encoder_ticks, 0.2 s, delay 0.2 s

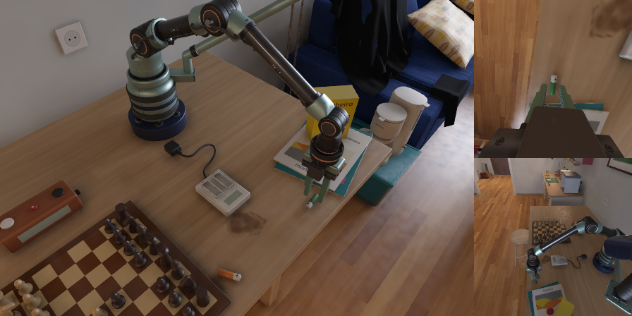R joints -53 58 64 58 90, 324 431 40, 0 0 -100, -61 -80 0, 26. Camera 822 240 710, -68 0 -73, 2 100 -1
1444,2706,2778,2711,3075,26

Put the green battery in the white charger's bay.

1440,2738,2775,2681,3080,26
